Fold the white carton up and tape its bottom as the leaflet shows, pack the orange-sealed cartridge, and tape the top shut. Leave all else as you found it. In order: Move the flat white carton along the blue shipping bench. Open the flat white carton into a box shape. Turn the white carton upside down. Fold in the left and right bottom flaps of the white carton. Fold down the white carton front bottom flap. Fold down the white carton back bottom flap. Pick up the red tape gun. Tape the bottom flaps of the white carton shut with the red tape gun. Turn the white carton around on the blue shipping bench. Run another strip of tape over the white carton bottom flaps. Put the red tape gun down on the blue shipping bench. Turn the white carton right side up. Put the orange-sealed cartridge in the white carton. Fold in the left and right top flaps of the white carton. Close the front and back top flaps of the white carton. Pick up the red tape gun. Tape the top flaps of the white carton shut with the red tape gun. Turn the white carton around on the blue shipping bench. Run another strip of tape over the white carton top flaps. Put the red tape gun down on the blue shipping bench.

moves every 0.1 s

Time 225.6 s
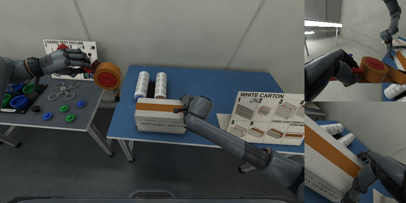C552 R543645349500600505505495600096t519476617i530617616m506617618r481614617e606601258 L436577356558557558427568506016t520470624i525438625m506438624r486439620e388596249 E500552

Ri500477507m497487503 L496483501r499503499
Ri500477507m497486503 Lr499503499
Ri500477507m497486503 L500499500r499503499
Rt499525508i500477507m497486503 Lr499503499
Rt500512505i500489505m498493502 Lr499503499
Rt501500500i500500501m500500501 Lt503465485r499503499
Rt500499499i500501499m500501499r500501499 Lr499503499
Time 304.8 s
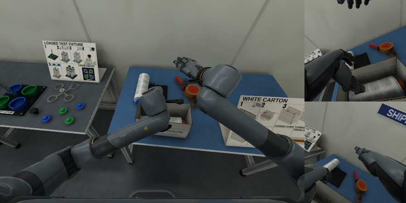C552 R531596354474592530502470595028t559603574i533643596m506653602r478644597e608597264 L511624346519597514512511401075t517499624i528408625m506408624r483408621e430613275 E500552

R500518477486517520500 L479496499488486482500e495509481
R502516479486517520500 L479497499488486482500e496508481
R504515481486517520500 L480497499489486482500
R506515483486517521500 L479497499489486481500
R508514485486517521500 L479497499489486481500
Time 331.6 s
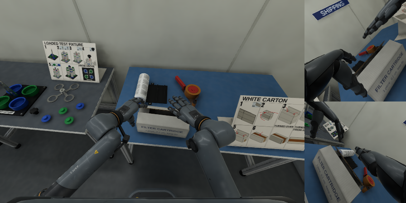C552 R533631331487594532464466587028t558603574i533643597m506653602r478641601e568620211 L482632336524592531453539421089t517505624i528403625m506397625r482398621e409616230 E500552

R498472523502503500500e505508531 L456478515487499491500t499487500m500512500r501512500
R498471524502503501500e508507535 L453477515487500490500t499490500i499509500m500512500r501512500
R500470523e504506536 L453476514487500490500t500490500i500505500m500512500r501512500
R500470522501502500500e498505537 L456476513487499491500t500494500i500505500m500511500r501511500
R500470522502503500500 L456476513487499491500t500495500i500504500m500505500r500505500
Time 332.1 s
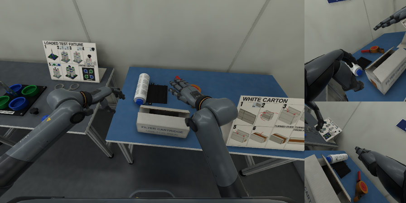C552 R532615343488593535468463587028t558603574i533643597m506653602r478641601e570623230 L458620343540591508459526412058t517490624i527415625m506416625r484416621e388598238 E500552

R500470522502503501500 L455477514487499490500t500499500i500501500m500500499r500503500
R499470523502503501500e502499539 L455477515487499490500t501488499i500507500m500502500e489482512
R499470523502503500500e504496539 L456478514487500490500t500501500i500501500m500501500
R500470523502502500500e503494539 L456477513487500490500t500490499i500507499m500505500
R500470523502502501500e504491538 L456477513487500491500t499505500i500498500m500501500
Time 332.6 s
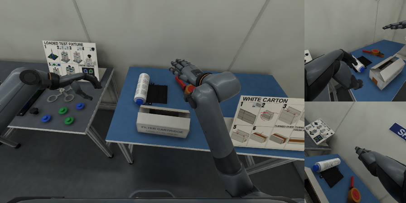C552 R532598356489592538473460588028t558603574i533643597m506653602r478641601e570622251 L434607350557581487464511408047t517483623i526421624m506419624r484418621e382587245 E500552

R500470522502503501500 L456478513487499491500
R500471522502503500500 L457479513487499491500t500506500
R500480515 L471486508491500494500i500499500
L489494503
hold
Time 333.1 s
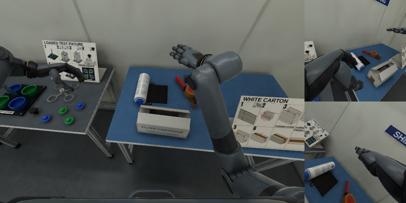C552 R532588363490591540476459588028t558603574i533643597m506653602r478641601e570618265 L419599353565572475464500407054t517488623i527418625m506418624r484418621e382582255 E500552

hold
hold
L499501501
hold
R499501501
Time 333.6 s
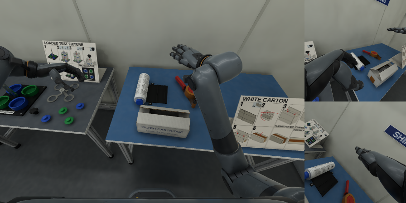C552 R532588363489591540476458588028t558603574i533643597m506653602r478641601e570618265 L419599354565572476465500407054t517489623i527418625m506418624r484418621e382582255 E500552

hold
hold
hold
hold
B501500498
B505500491
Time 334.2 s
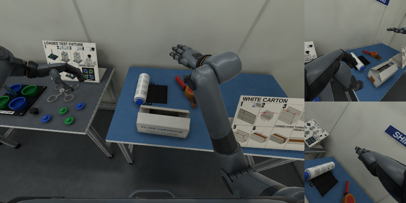C552 R532588363489591540476458588028t558603574i533643597m506653602r478641601e570618265 L419599354565572476465500407054t517489623i527418625m506418624r484418621e382582255 E500552

B511500480
L502501502 B517499468
R503502503 B523499457
L503501503 B529499447
B533498440
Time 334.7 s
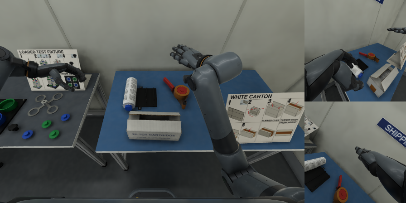C552 R532588363490591541476458588028t558603574i533643597m506653602r478641601e570618265 L419599354565572476465500406054t517489623i527418625m506418624r484418621e382582256 E500552

B537498433
B540497429
R502500500 L501499501 B542497424
L502500502 B543496421
B543497424
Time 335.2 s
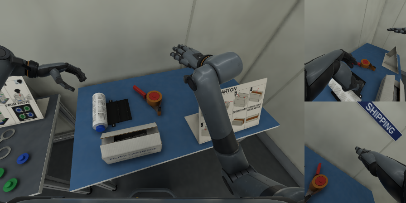C552 R533588363490591540476458588028t558603574i533643597m506653602r478641601e571618265 L420599354565572476464500407054t517489623i527418625m506418624r484418621e382582255 E500552

B543497426
B542497428
B539497431
L500499499 B534497440
B530498448
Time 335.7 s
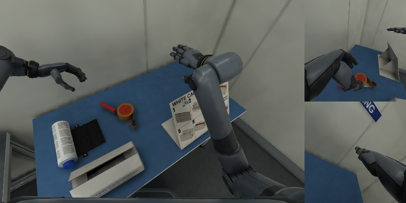C552 R532588363489591540476458588028t558603574i533643597m506653602r478641601e572618264 L420599354565572475464500407054t517489623i527418625m506418624r484418621e383582260 E500552

R500499498 B525498459
L499499496 B519499468
R498499498 B513499478
B507499488
R498498498 L498499498
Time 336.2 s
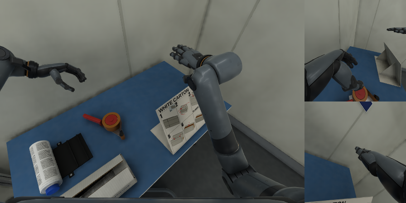C552 R532589363489591540476458588028t558603574i533643597m506653602r478641601e570618264 L419599353565572475464500407054t517489623i527418625m506418624r484418621e381582255 E500552

hold
hold
hold
L501500501
hold
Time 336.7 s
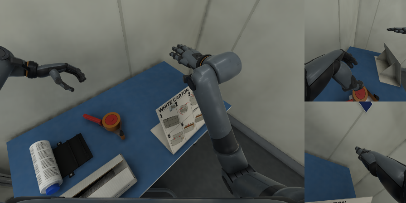C552 R532588363489591540476458588028t558603574i533643597m506653602r478641601e570618265 L419599354565572476465500407054t517489623i527418625m506418624r484418621e382582255 E500552

hold
hold
hold
hold
L499523500
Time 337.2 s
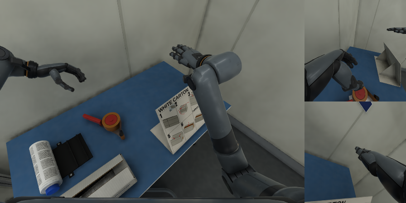C552 R532588363489591540476458588028t558603574i533643597m506653602r478641601e570618265 L419599354565572476465500407054t517489623i527418625m506418624r484418621e382582255 E500552

L498546499
L498554499
L498554499
L498553499
L498553499500499500500
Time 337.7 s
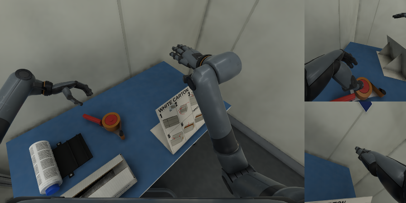C552 R532588363489591540476458588028t558603574i533643597m506653602r478641601e570618265 L418626353565572476464500407054t517489623i527418625m506418624r484418621e387592254 E500552

L498554499
L498553499
L498553499
L498549499500499501500
L499530499
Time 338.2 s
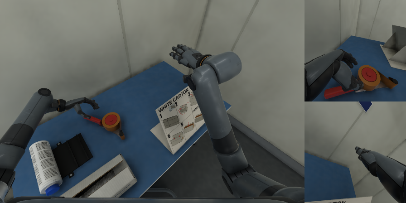C552 R532588363489591540476458588028t558603574i533643597m506653602r478641601e570618265 L417656353566572476466500406054t517489623i527418625m506418624r484418621e395600259 E500552

L500509499
hold
hold
L500500500
hold
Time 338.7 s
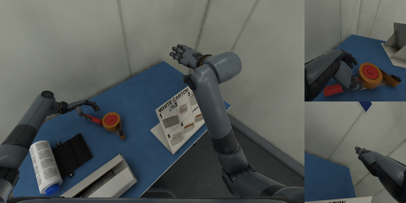C552 R532588363489591540476458588028t558603574i533643597m506653602r478641601e570618265 L417658353565572477466500406054t517489623i527418625m506418624r484418621e396601259 E500552

L500506499
L501516496
L501522494
L500523495
L500520497
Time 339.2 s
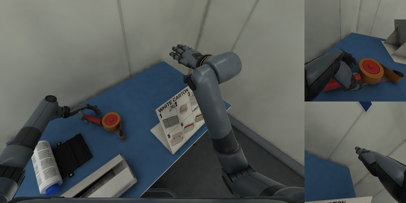C552 R532588363489591540476458588028t558603574i533643597m506653602r478641601e570618265 L417667351565572477466500406054t517489623i527418625m506418624r484418621e399603260 E500552

L500517499
L501516500
L500516500
L500512500
L500506500
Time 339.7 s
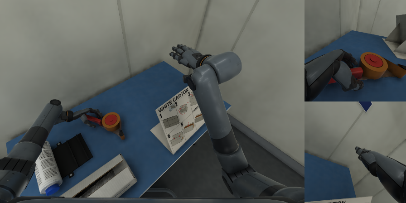C552 R532588363489591540476458588028t558603574i533643597m506653602r478641601e570618265 L417675351565572477466500406054t517489623i527418625m506418624r484418621e402604265 E500552

hold
hold
Lt500497500i500503500m500503500r500503500
Lt500494500i500505500m500505500r500505500
hold
Lt500495500i500505500m500505500r500505500
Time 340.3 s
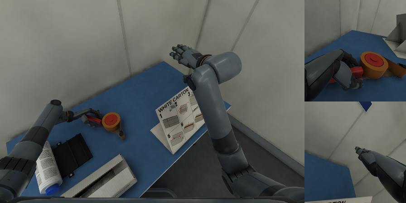C552 R532588363489591540476458588028t558603574i533643597m506653602r478641601e570618265 L417676351565572477466500406045t517484623i526422625m506423624r485422621e403604265 E500552

Lt500496500i500505500m500505500r500505500
Li499505500m500505500r500505500
Lt500497500i499505500m500505500r500505500
Lt500496500i499505500m500505500r500505500
Lt500496500i499506500m500505500r500505500
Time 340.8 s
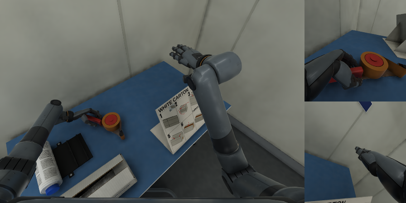C552 R532588363489591540476458588028t558603574i533643597m506653602r478641601e570618265 L417676351565572477466500406033t517479623i526430625m506430624r485429621e403604265 E500552

Lt500496500i499506500m500505500r500505500
Lt500496500i499506500m500502500r500505500
Lt500496500i499506500m500499500r500505500
Lt500496500i500500499r500505500
Lt500496500r500505500
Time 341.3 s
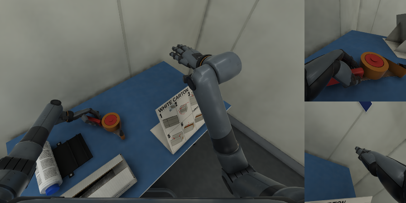C552 R532588363489591540476458588028t558603574i533643597m506653602r478641601e570618265 L417676351565572477466500406023t517474624i525436625m506432625r486436621e403604265 E500552

Lt500496500i500498500r500505500
Lt500494499i500504500m500502500r500502499
Lt502480494i499512497m500506498r500504498
Lt504468487i498520493m500510497r500506498
Lt504464484i498520492m500509497
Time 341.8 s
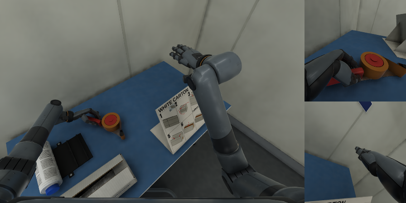C552 R532588363489591540476458588028t558603574i533643597m506653602r478641601e570618265 L417676351565572477466500406018t517471623i525437625m506435624r486437621e403604265 E500552

Lt504464483i498522491m500508497
Lm500508497r501507497
Lt505465484
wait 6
L499489501e492496495
L499477501
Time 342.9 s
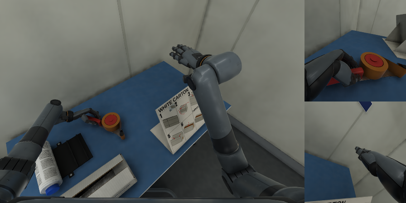C552 R532588363489591540476458588028t558603574i533643597m506653602r478641601e570618265 L417674351565572477466500406016t517469623i525437625m506437623r486438621e401603264 E500552

L500472500r500506498
L500470499
L500466499
L500462500
L500457500
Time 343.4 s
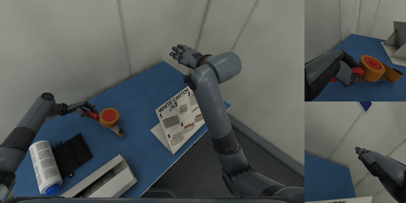C552 R532588363489591540476458588028t558603574i533643597m506653602r478641601e570618265 L417657351564573477466500406016t517469623i525437625m506437623r486439620e394600256 E500552

L500452500
L501449500i498524490r500503499
L501447500e485483494
L500446500
L500447500
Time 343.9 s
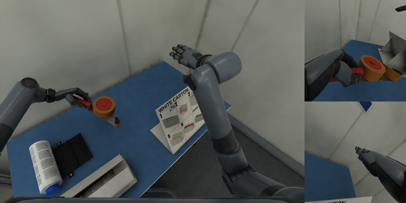C552 R532588363489591540476458588028t558603574i533643597m506653602r478641601e570618265 L417630351564573477466500406016t517469623i525437625m506437623r486439620e386592251 E500552

L500447500
L500447500
L501447500
L501447500
L500448500e492481505
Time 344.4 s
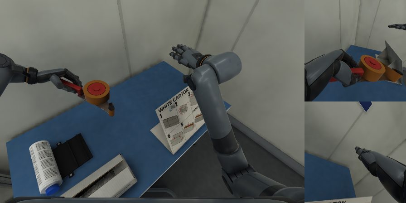C552 R532588363489591540476458588028t558603574i533643597m506653602r478641601e570618265 L417601351564573477466500406016t517469623i525437625m506437623r486439620e381583251 E500552

L500450500e493481506
L500470499e497490504
L500489499e499496501
hold
hold
